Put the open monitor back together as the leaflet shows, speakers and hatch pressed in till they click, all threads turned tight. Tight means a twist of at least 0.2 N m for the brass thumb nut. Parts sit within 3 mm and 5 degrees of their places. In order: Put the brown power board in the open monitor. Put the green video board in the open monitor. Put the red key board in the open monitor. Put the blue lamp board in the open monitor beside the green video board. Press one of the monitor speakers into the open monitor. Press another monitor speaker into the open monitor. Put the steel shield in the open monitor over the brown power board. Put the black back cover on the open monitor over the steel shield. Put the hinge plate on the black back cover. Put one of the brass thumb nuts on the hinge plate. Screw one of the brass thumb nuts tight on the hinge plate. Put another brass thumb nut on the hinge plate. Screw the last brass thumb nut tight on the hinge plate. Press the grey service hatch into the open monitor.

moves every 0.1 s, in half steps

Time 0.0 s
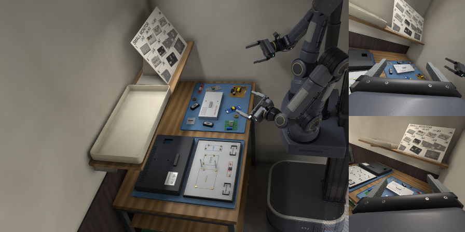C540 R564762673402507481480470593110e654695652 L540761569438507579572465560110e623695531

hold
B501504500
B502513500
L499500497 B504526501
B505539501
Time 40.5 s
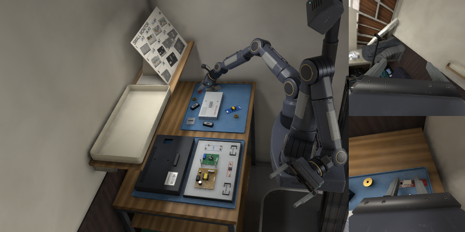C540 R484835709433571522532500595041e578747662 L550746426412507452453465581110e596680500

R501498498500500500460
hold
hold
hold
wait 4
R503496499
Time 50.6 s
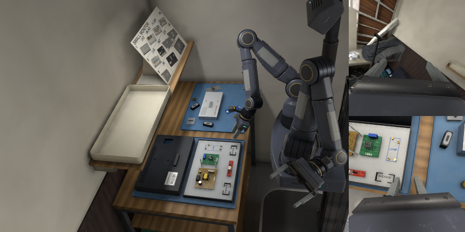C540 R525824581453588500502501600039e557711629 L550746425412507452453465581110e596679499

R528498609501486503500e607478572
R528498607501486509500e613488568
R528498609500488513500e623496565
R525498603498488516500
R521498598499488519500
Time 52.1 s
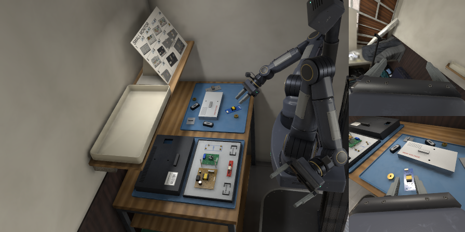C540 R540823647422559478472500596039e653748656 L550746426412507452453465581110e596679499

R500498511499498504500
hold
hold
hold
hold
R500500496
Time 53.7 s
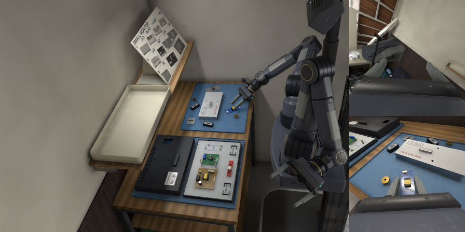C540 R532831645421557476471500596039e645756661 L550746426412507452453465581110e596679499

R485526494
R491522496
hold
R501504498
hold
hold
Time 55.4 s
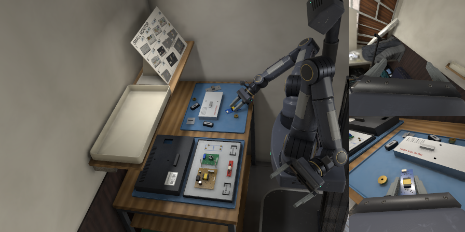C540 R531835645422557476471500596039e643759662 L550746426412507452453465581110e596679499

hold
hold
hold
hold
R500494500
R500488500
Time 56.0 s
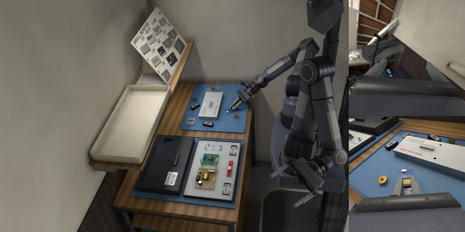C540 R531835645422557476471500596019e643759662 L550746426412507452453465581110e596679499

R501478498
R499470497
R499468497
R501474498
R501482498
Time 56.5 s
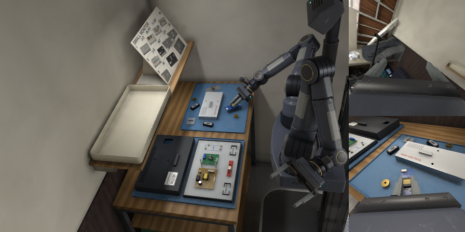C540 R531828645422557477471500596019e643753662 L550746426412507452453465581110e596679499

hold
hold
hold
R492496482500504500500
R484492464500508500500
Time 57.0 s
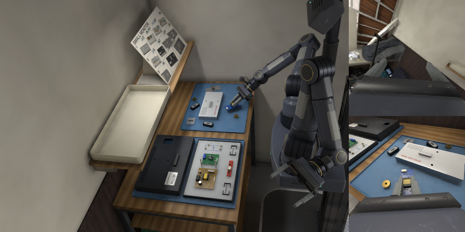C540 R530827644421557477472500596019e642752662 L550746426412507452453465581110e596679499

R472488443500512500500
R463486426500514500500
R456486411500518500500e383450522
R453486403500520500500e356458519
R452484399502520501500
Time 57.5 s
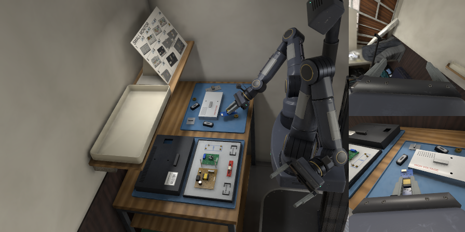C540 R521824625419557488486501599019e619742666 L550746426412507452453465581110e596680500

R452484399502520501500
R453488403500522500500
R452490399500522500500
R452490399501522498500
R452490399500520500500
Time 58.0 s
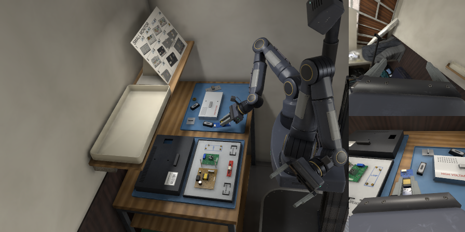C540 R510822602418557502502500600019e577751663 L550746426412507452453465581110e596680500

R454494400502520501500
R454498400502522501500
R459504405500520500500
R463508416500518500500
R474514437500512500500
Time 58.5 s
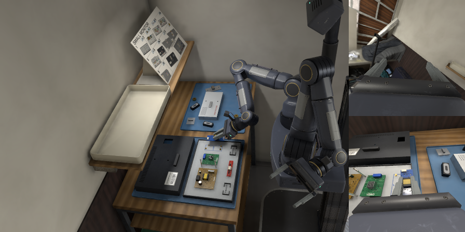C540 R498822575420558517521500598019e544766640 L550746425413507452453465581110e596680500

R482518457499510502500
R491518478
R495514490
hold
hold
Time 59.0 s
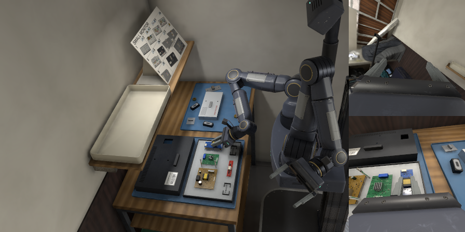C540 R495826569421557521526500597019e538771632 L550746425412507452453465581110e596680500

hold
hold
hold
R504498501
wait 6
R498502499
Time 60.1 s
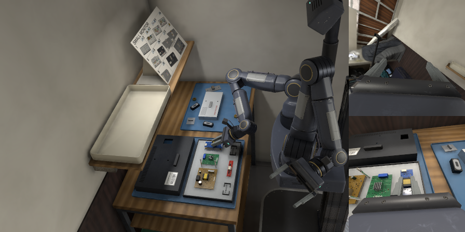C540 R495826569421557521526500597019e539771632 L550746425412507452453465581110e596680500

R496506500
R496508500
R497508501
R500508500
R502508501
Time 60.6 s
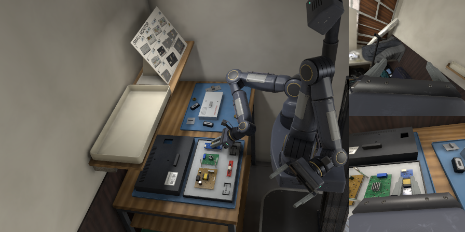C540 R494829569421557521526500597019e539772632 L550746425412507452453465581110e596680500

R502510501
R502510501
hold
R503502499
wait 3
R503500499500500500516
hold
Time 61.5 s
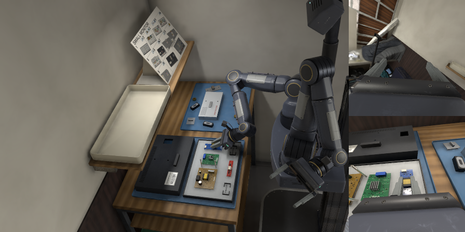C540 R494830569421557521526500597019e538773631 L550746425412507452453465581110e596680500

hold
hold
hold
hold
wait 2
R502482501500500500508
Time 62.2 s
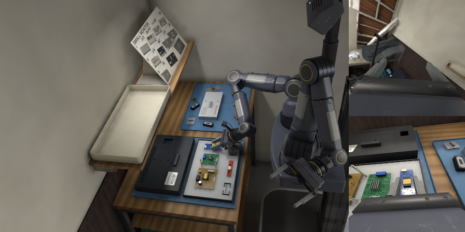C540 R494830569421557521526500597035e538773631 L550746425412507452453465581110e596680500

R502466505500502500500
R505460527500504500500
R507464554500508500500
R510474583500512500500
R511482600500516500500
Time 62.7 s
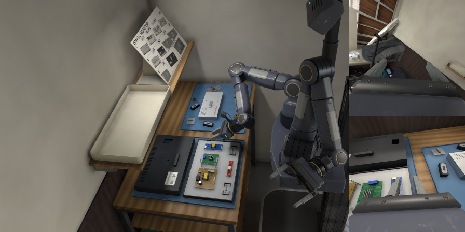C540 R495822582423558526532500595039e544767639 L550746425412507452453465581110e596680500

R514492610500518500500
R514496606500516500500
R513498601502516501500
R513500590502514501500
R511502568500512500500
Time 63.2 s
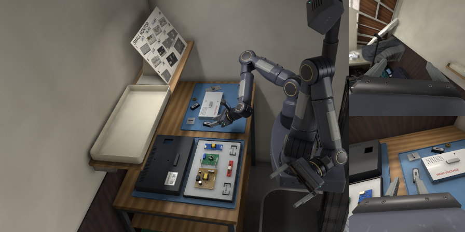C540 R498822607427558537545500590043e560760655 L550746425412507452453465581110e596680500

R508502552500508500500
R504500534500506500500
R503498520
hold
hold
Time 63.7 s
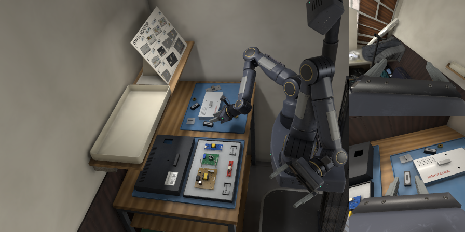C540 R499822614428558539548500588043e567758659 L550746425412507452453465581110e596680500

R501500498
hold
R500500500
R492508504
R484520509
R473530515
R468536518
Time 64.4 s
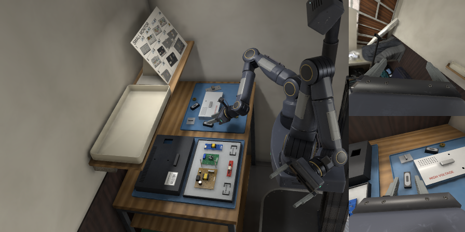C540 R495826616428558539548500588043e566760658 L550746425412507452453465581110e596680500

R471536515
R479534509
R489526507
R494520504
R499512502
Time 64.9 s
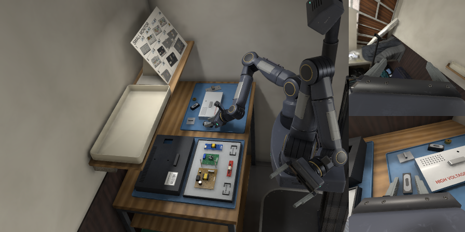C540 R490834619428558539548500588043e565765658 L550746425412507452453465581110e596680500

hold
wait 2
R501498498500500500460
R501498498500500500460
R500498500499500502460
hold
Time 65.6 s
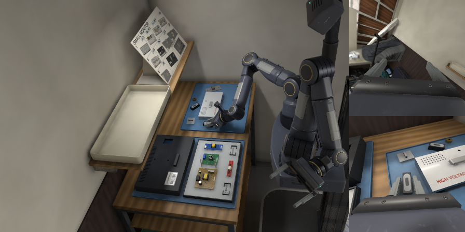C540 R490835619428557539548500588025e565766658 L550746425412507452453465581110e596680500

R503498499500500500469
R503498499
R503494499
R500488500
R501478498
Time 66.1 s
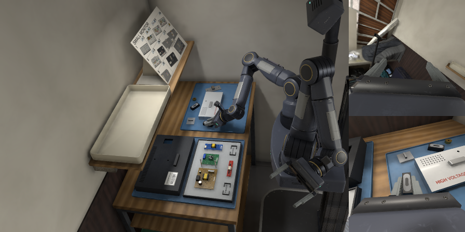C540 R490833619428558539548500588024e565765658 L550746426412507452453465581110e596680500

R501470498
R503468499
R503472499
R503482499
R501490498
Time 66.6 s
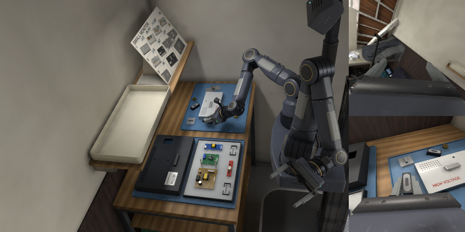C540 R490827619428558539548500588024e566760658 L550746425412507452453465581110e596680500

hold
hold
hold
R506498489500492500500
R511496476500480500500
R517494461502468501500
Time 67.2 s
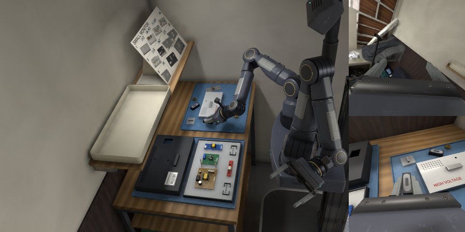C540 R491827618427558536544500590024e567759659 L550746425412507452453465581110e596680500

R521494450500458500500
R524496441500450500500
R530494432500442500500
R533496429500440500500
R534494427500440500500
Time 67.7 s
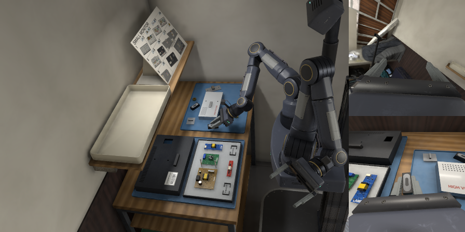C540 R497826602418557499499500600024e575753662 L550746426412507452453465581110e596680500

R534494427500440500500
R535496430498440499500
R537496430498440499500
R539496431500440500500
R538496433500440500500
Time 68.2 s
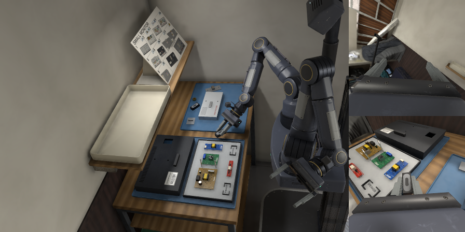C540 R507825584430558458448500586024e581747664 L550746426412507452453465581110e596680500

R539498431500440500500
R541498430500440500500
R542500434500442500500
R540502440498444499500
R535504447498450499500
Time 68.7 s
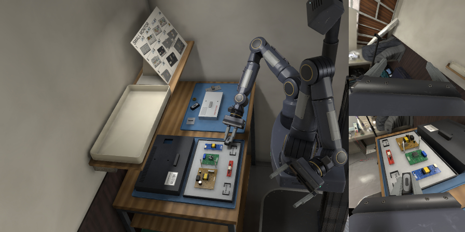C540 R517825567460557428412500548024e576746662 L550746425412507452453465581110e596680500

R528504459500462500500
R522504470500472500500
R515506482500482500500
R509508488500490500500
hold
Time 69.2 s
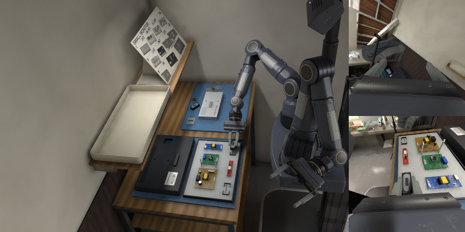C540 R522827560478557421404500527024e570748659 L550746425412507452453465581110e596680500

hold
hold
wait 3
R498500489
R496502482
R496506482
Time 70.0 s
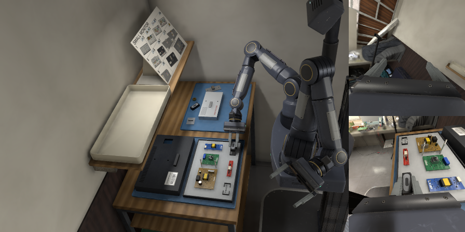C540 R521827558478557421404500526024e568749658 L550746426412507452453465581110e596680500

R499510487
R498510493
R501510498
R502510501
R503510499
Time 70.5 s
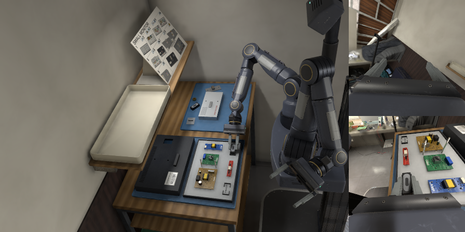C540 R521830557478557421404500527024e566751658 L550746425412507452453465581110e596680500

R501506498
hold
hold
R500508500
R500514500
R502520501
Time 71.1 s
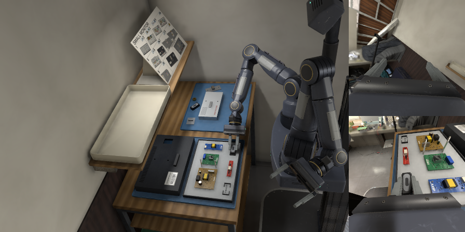C540 R521831556478557420404500526024e566753658 L550746425412507452453465581110e596679500

R500524500
hold
R500522500
R500510500
R500500500
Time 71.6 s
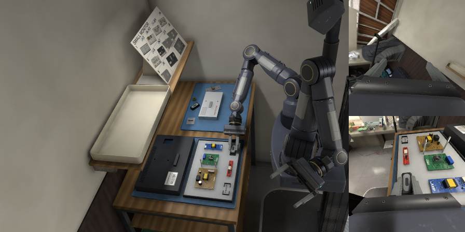C540 R521831556478556420403500526024e567754658 L550747425412507452453465581110e596680499

R502496501
hold
hold
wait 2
R500498500
R500500500503500499516
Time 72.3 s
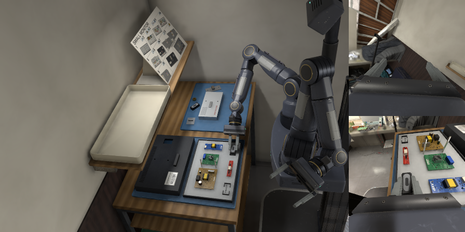C540 R521831556478556420403500526024e566753658 L550746426412507452453465581110e596680500

hold
hold
hold
R503500499
hold
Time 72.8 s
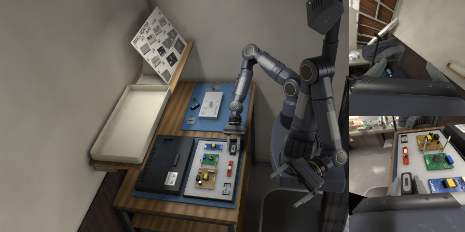C540 R521831557479557421404500526040e566752658 L550746425412507452453465581110e596680500

hold
hold
hold
R502482501500500500504
R500466504
R489462528502506501500e530470511
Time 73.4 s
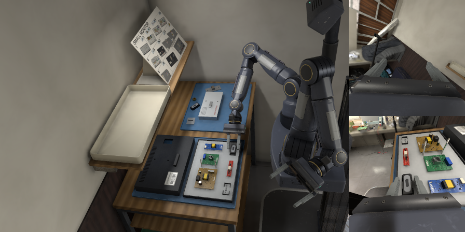C540 R521828557479557421403500526040e567749657 L550746425412507452453465581110e596680500

R478470558503510499500e546474519
R470480585503514499500
R465486598504516500500
R463490606504518500500
R461492605504516500500
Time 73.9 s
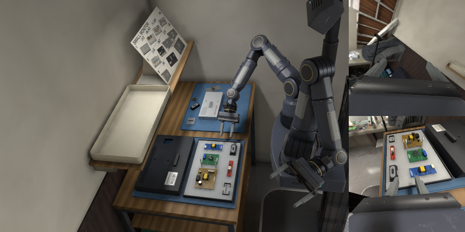C540 R513823578470560426407500538044e580743662 L550746426412507452453465581110e596679499

R463496606505516498500
R463496604503518497500
R463496606505518498500
R463496606505518498500e521502506
R463498606505518498500e516502504
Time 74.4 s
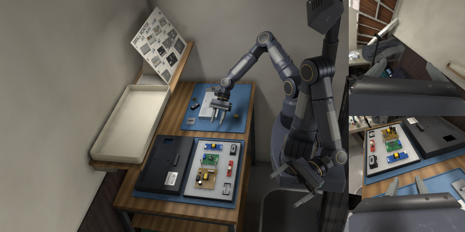C540 R503822605460564434414500551044e587740664 L550746426412507452453465581110e596679499

R463498604503518497500e509506504
R463498606505516498500
R463498604505516498500
R463500606505518498500
R463500604503518497500
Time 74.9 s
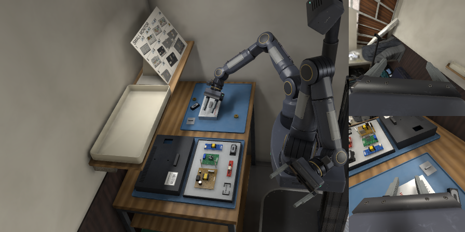C540 R493822633453567443423500564044e588742664 L550746426412507452453465581110e596680500

R463500604503518497500
R464498602503518497500
R465500600505516498500e477526498
R469500589505514498500
R476500570503512499500
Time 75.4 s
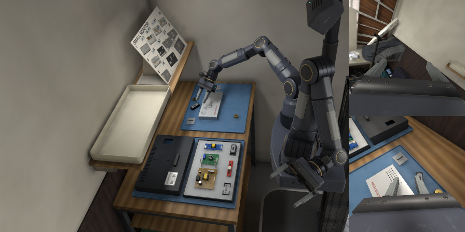C540 R483822659447570452433500574044e581748664 L550746426412507452453465581110e596680500

R483498551503510499500
R490498533
R495498519502504501500
R497498507500502500500
hold
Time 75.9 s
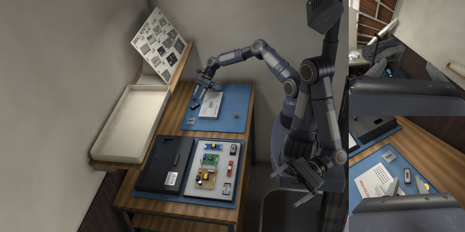C540 R480823668445571455437500578044e578751663 L550746426412507452453465581110e596680500

hold
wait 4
R501496496
hold
hold
hold
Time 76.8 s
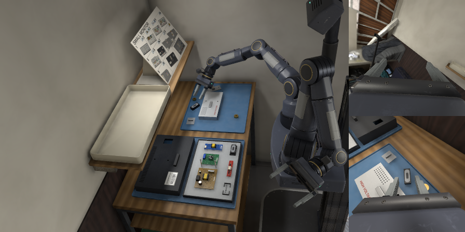C540 R480822668445571455437500578044e578750663 L550746426412507452453465581110e596680500

R495508492
R486520486
R476532478
R474534478
R479536477
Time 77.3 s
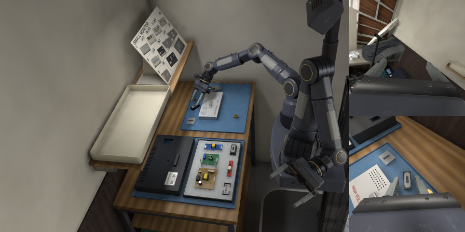C540 R475829664445571455437500578044e574755662 L550746426412507452453465581110e596680500

R485532484
R491526490
R494520493
hold
R501502498
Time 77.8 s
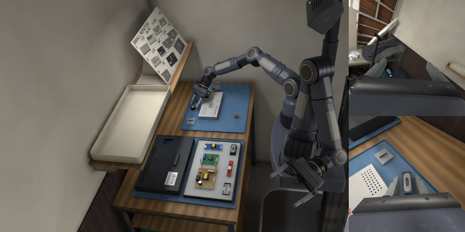C540 R473835662445571455437500578044e571759661 L550746426412507452453465581110e596680500

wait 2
R501498498500500500460
R501498498500500500460
R501496498500500500460
R503496499
R503496499502500501462
hold
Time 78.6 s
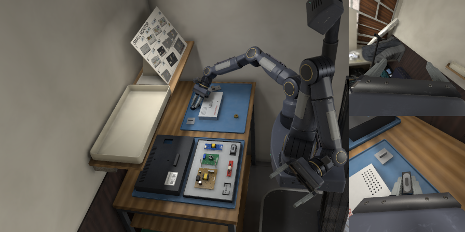C540 R473835662445571456437500578024e571759661 L550746426412507452453465581110e596680500

R501498498500500500500
hold
R501494498
R501488498
R501478498
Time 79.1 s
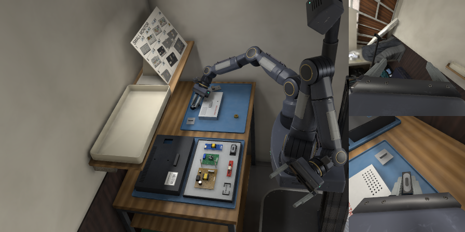C540 R473834662445571455437500578024e571759661 L550746426412507452453465581110e596680500

R503468497
R503466499
R503472499
R501480498
hold
